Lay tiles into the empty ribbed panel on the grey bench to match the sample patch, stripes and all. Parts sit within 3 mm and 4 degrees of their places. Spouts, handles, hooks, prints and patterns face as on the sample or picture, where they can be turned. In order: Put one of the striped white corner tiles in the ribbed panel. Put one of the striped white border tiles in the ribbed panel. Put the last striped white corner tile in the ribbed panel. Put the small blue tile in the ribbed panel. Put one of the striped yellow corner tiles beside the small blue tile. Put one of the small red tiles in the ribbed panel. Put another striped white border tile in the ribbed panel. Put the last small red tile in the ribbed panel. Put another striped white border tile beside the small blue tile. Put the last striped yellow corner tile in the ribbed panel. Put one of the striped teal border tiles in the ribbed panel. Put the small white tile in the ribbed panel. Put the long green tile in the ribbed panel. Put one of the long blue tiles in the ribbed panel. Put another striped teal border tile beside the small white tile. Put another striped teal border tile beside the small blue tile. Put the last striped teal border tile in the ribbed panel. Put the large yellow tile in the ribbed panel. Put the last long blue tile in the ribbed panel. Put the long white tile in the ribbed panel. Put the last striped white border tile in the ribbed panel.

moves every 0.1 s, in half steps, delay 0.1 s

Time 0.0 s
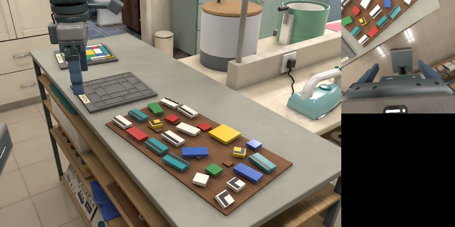C531 R448573408501600500517500401110e368483385

hold
B503500505
B510500518
B520501537
B528501553
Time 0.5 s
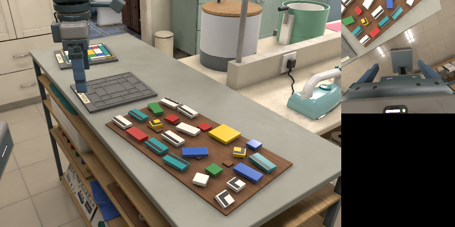C531 R449572412501600500520500402110e370483386

R501502503 B534502562
R499500502 B536502566
B536502565
B532502557
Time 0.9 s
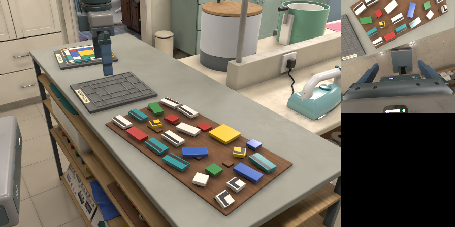C531 R456573437500600500540500408110e385483395

B525501545
B516501529
B506500511
R500500497
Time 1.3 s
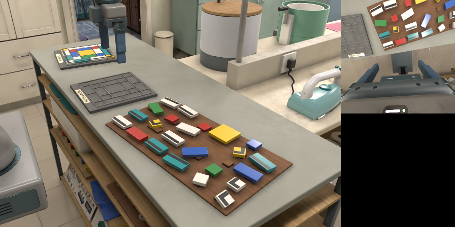C531 R458573450500600500549500413110e391483401

hold
hold
hold
hold
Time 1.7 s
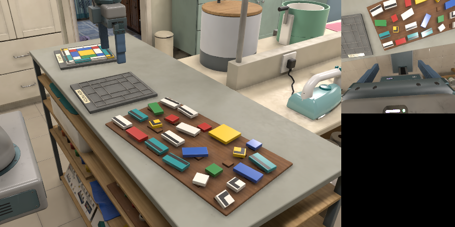C531 R458573449501600500549500413110e391483400

hold
R513502493500500500460
R528508484500498500460
R545516472500496500460
R559522465500496500469
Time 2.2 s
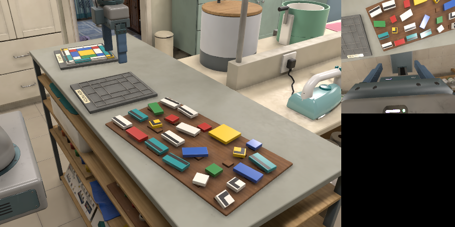C531 R462574446500600500550500413066e394483402

R569530458500494500500
R576536453500494500500
R578542450500494500500
R578544450500494500500
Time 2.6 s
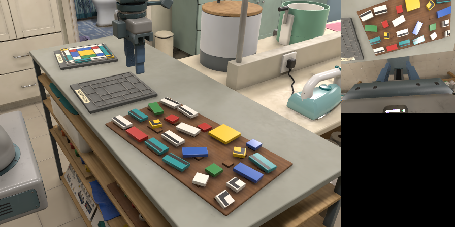C531 R475580438500600500553500415043e402484405

R577548452501494498500
R577550452501494498500
R577552449498494499500
R576552451498494499500
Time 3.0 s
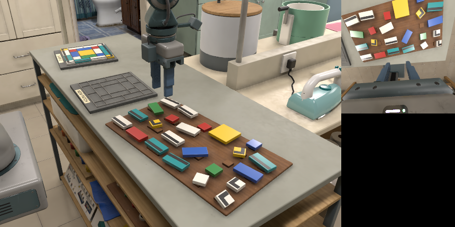C531 R494591426500600500557500418043e421490410

R573554451500494500500
R573556448500492500500
R574558449501494498500
R574560449501494498500
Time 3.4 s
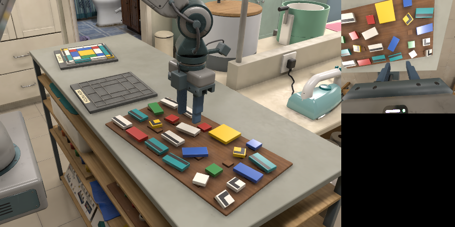C531 R508602416499600500561500421043e434497410

R571562450498494499500
R570562448498494499500
R563556453501494498500
R554548459501496498500
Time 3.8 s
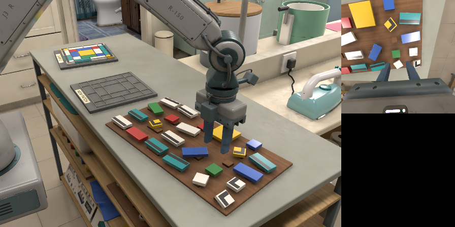C531 R524615405499600500565500424043e451508407

R541536469
R529526480498498499500
R518516487
R511510493500498500500
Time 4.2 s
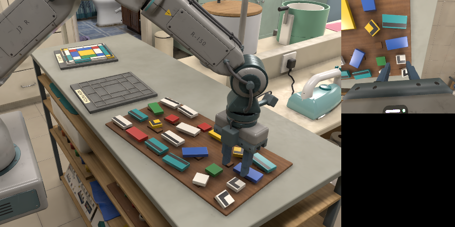C531 R533624398500600500566500425043e460517403

hold
hold
hold
hold
R498510499
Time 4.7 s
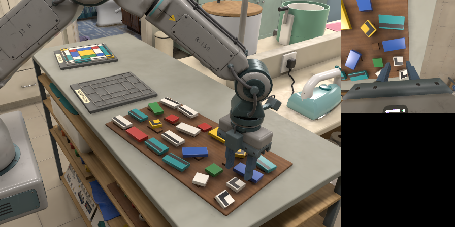C531 R535625397500600500567500426043e461519403

R497520497
R497526497498500499500
R497524497
R497522497
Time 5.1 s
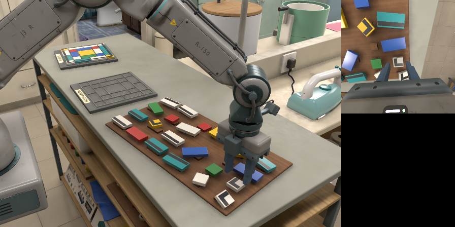C531 R534629396500600499567499426043e462521403

R498520499
R500516500
R500510500
hold
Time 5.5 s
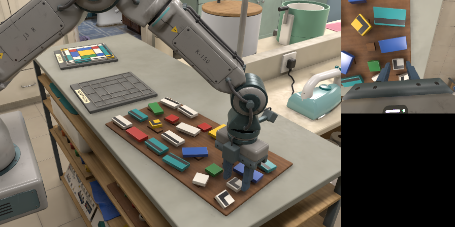C531 R534633396500600499567499426043e463522403

R500500500500500500460
R500500500500500500460
R500500500500500500465
hold
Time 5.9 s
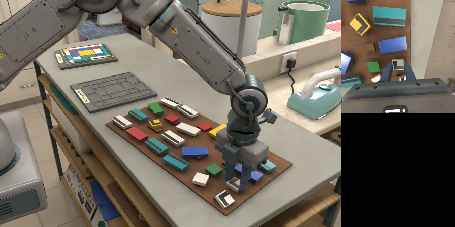C531 R534634396500600499567499426031e463522403

R500498500
R500486500
R497474503
R484466513501494498500
R470466527500488500500
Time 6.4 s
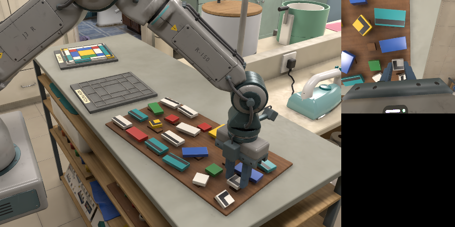C531 R534631396500600499567499426031e462521403

R451470548500482500500
R435478565500474500500
R421482580500468500500
R413486586499466502500
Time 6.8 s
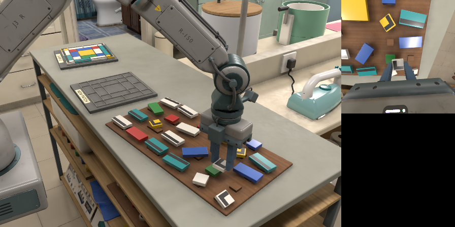C531 R524625406501600500576499436031e454512406

R410492589499466502500
R410496589502466501500
R409498588502464501500
R409498588500464500500
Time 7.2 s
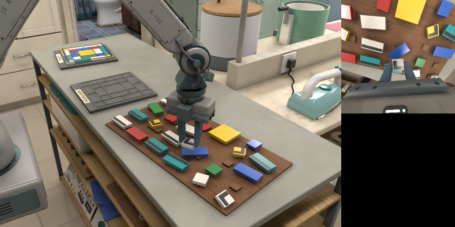C531 R502623428501600500592499460031e440501414

R410500589500466500500
R411500588499466502500
R411500588500464503500
R410500589502464501500
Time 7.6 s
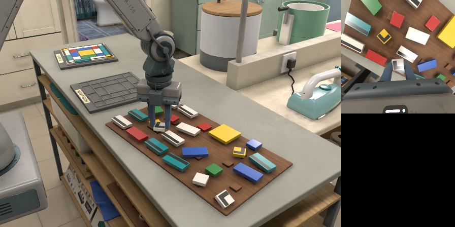C531 R485623445501600499598499483031e433498419

R409500588500466500500
R410500587500466500500
R411500588502466501500e466498539
R411502588502466501500
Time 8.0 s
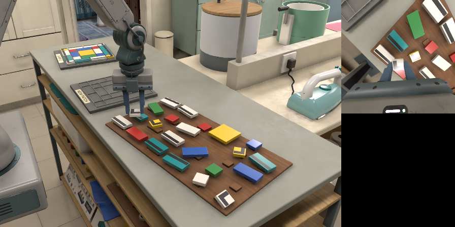C531 R463623467501600500599499512031e423496428

R410506589500464500500
R414510588500466500500
R422512578500470500500
R432516569502472501500
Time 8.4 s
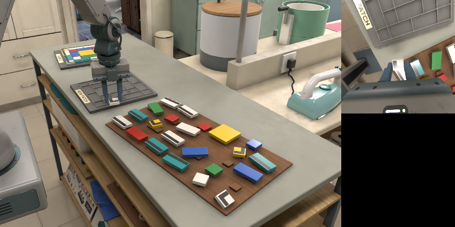C531 R444624486501600500593499537031e418498438

R447516553502478501500
R461516538500486500500
R476514524500492500500
R487512513
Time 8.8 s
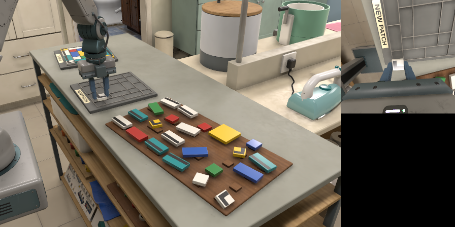C531 R434628496501600500587499550031e417501443

R497506503502498501500
hold
hold
R500500500
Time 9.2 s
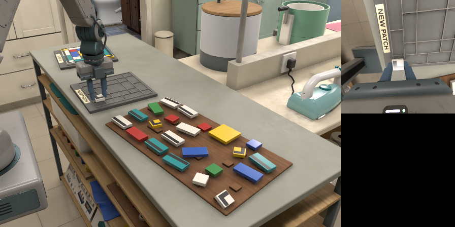C531 R433629498500600500586500552031e417502445

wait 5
R502506501
R502512504
R502516504
R502514504
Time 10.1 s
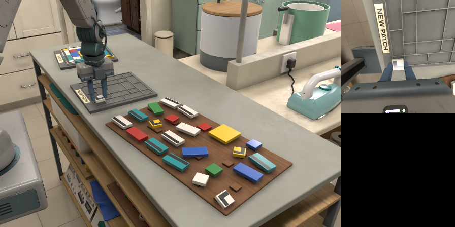C531 R433631499500600500586500552031e418503447

R502510501
R500508500
R498508499
R498508499
